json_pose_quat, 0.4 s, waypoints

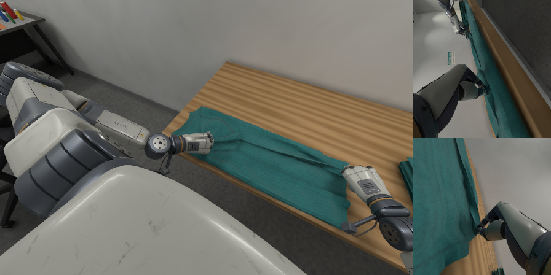R 590 -204 30, 69 1 -72, 40 83 39, 0, tips 14 39 125, 17 48 125, 7 45 63, -10 43 56, -22 42 51. L 395 270 34, 81 22 -55, -30 95 -6, 0, tips 15 -43 125, 16 -56 127, 6 -45 63, -10 -43 56, -22 -42 51. Base. Head 39 54. Camera 107 46 560, 46 37 -81, 63 -78 0
{"right": {"position": [0.590, -0.204, 0.030], "rotation": [0.356, 0.270, 0.888, 0.112], "gripper": 0.000, "thumb": [0.014, 0.039, 0.125], "index": [0.017, 0.048, 0.125], "middle": [0.007, 0.045, 0.063], "ring": [-0.010, 0.043, 0.056], "little": [-0.022, 0.042, 0.051]}, "left": {"position": [0.395, 0.270, 0.034], "rotation": [0.472, -0.149, 0.868, 0.045], "gripper": 0.000, "thumb": [0.015, -0.043, 0.125], "index": [0.016, -0.056, 0.127], "middle": [0.006, -0.045, 0.063], "ring": [-0.010, -0.043, 0.056], "little": [-0.022, -0.042, 0.051]}, "base": [0.000, 0.000, 0.000], "head": [0.677, 0.947]}

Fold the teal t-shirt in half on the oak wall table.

{"right": {"position": [0.588, -0.206, 0.030], "gripper": 0.022, "thumb": [0.015, 0.020, 0.123], "index": [0.015, 0.074, 0.124], "middle": [0.007, 0.044, 0.074], "ring": [-0.010, 0.041, 0.065], "little": [-0.021, 0.040, 0.059]}, "left": {"position": [0.393, 0.271, 0.033], "gripper": 0.022, "thumb": [0.015, -0.020, 0.123], "index": [0.015, -0.073, 0.124], "middle": [0.006, -0.044, 0.074], "ring": [-0.010, -0.040, 0.065], "little": [-0.021, -0.040, 0.058]}}
